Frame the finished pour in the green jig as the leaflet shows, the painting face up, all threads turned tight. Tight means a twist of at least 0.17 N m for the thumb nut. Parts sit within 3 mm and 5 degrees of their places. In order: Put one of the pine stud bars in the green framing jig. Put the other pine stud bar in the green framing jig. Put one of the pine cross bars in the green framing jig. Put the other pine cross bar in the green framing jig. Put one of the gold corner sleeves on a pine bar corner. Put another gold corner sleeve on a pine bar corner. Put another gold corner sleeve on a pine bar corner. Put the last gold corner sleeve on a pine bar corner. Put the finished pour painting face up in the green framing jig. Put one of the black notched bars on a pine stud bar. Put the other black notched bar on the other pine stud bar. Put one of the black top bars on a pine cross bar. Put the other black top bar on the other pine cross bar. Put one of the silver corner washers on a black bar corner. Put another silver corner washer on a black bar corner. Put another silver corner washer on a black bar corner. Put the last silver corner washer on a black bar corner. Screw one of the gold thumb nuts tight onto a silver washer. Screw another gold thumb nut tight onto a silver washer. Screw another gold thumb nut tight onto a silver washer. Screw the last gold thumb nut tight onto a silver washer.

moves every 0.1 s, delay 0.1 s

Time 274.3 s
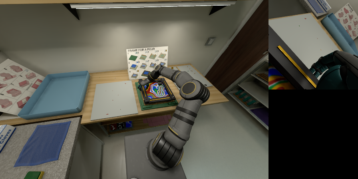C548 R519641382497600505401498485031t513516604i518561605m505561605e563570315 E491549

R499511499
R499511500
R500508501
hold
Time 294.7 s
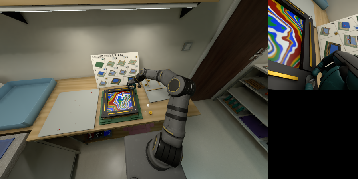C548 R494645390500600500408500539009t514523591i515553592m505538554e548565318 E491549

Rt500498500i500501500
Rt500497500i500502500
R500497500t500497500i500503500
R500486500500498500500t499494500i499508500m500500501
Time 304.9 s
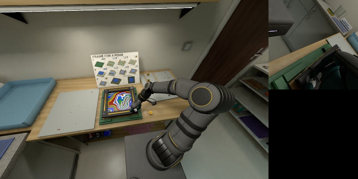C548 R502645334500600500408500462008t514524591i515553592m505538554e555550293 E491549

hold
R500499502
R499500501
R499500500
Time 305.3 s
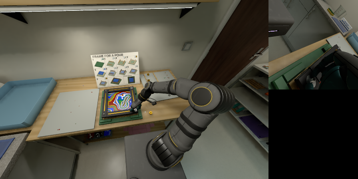C548 R502645334500600500408500462008t514524590i515553592m505538554e555550293 E491549

R500500500
hold
hold
R501500500500501500500t500502499i500497499
R501500501500502499500t501500500i500499500
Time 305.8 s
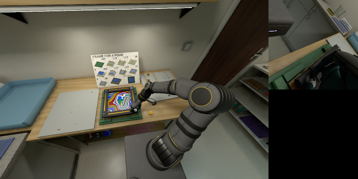C548 R502645334500600500408500462008t514524590i515553592m505538554e555550293 E491549

Rt500499500i500501500
R500499501500502500500t500498500i500502500
Rt499497500i500503500
R500497500t499493500i499508500m500499503
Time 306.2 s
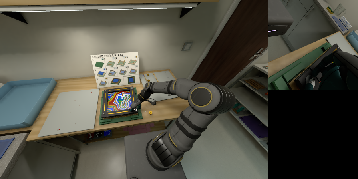C548 R502645334500600499407500464010t514523590i515554592m505538554e555550293 E491549

R501484501500500500500m500499506
R505468503t500496500m500499506
R519455511500503500500m500500505
R536453521500508500500
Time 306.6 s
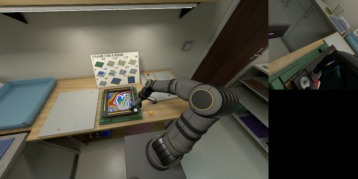C548 R502639335500600500407500464019t514517590i514561592m505537560e553548290 E491549

R554464532500513500500m500500502
R567479539499516500500
R575492543499518500500
R578499545499520500500
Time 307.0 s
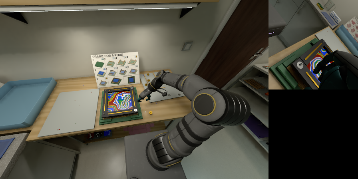C548 R519628345500600500403500477019t514517591i514561592m505537562e552546284 E491549

R578502545500521500500
R578502545500521499500
R578502546500521499500
R578503546500521499500
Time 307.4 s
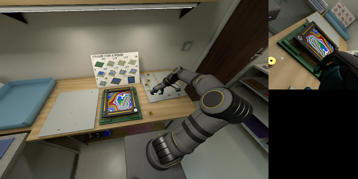C548 R547628360499600499400499502019t514517591i514561592m505537562e566555290 E491549

R578505546501521499500
R576510544501520499500
R568526539501519499500
R555544533500517499500
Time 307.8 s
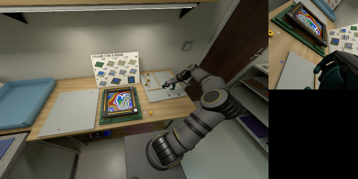C548 R568629373499600500402499522019t514517591i514561592m505537562e573563296 E491549

R536554521500513499500
R518553512500510499500
R506538505
R501521501
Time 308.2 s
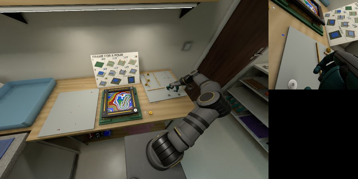C548 R580645379500600499407500536019t514517591i514561592m505537562e579575303 E491549

hold
hold
hold
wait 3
R499500500
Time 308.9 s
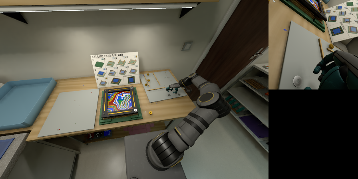C548 R580649379500600500407500537019t514517591i514561592m505537562e580576303 E491549

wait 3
R496510497
R494520494
R494526493
R496525495
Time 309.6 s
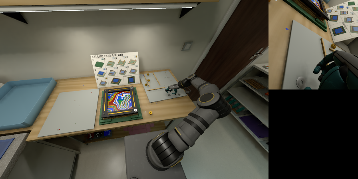C548 R579652378500600500407500537019t514517591i514561592m505537562e581576303 E491549

R499517498
hold
hold
Ri500501500
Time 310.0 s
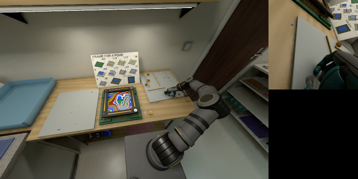C548 R578657378500600500407500537019t514517591i514561591m505537562e582578303 E491549

R500501500500500500500
hold
Rt500505500i500496501
hold
Ri500496501
Rt500503500i500495500
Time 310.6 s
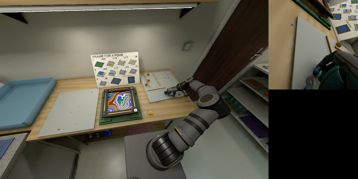C548 R578657378500600500407500537014t514520591i514558591m505537562e582578303 E491549

Ri500495500
Ri501495500
Rt501502500i501496501
Rt501503500i501496501
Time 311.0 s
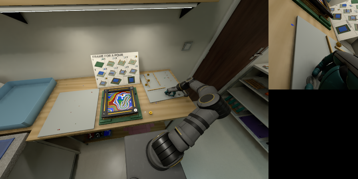C548 R578658377500600500407500537009t514523590i515553591m505536562e582578303 E491549

Rt501504500i500496501
Rt500501499i500499499
Rt500503498i500497498m500500497
hold
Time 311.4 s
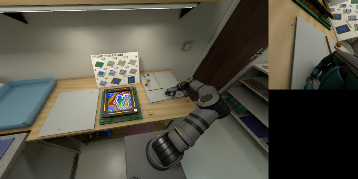C548 R578657378500600500407500537008t514523591i515552592m505536562e582578303 E491549

R500499500t500504498i500495498
R500497500m500500497
R500494500
R500491501
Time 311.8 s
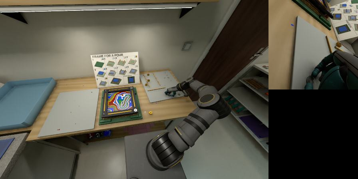C548 R578657377500600500407500537008t515524591i515552592m505537558e582578303 E491549

R500489500i501495498m500500497
R500488501
R500490500
hold
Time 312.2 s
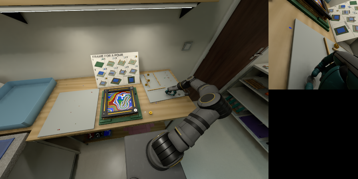C548 R578653377500600500407500537008t515524591i515552592m505537555e581576302 E491549

R500497500
hold
hold
R500483501
R498465501
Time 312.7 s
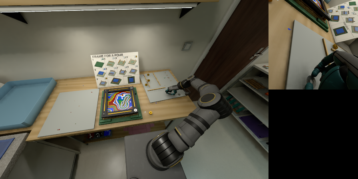C548 R578652377500600500407500537008t515524591i515552592m505537555e581576302 E491549

R490445501
R477437501e484470487
R455447501
R435464502
